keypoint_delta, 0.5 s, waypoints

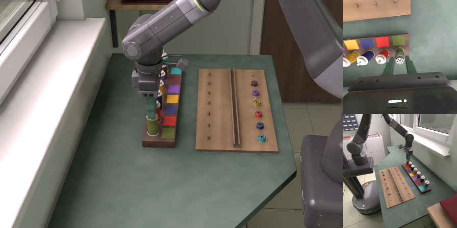R -68 713 1052, 1 100 0, -7 0 -100, 30. Camera 813, -1 57 82, 100 2 0

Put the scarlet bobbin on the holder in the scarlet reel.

R502485500498501504498501495
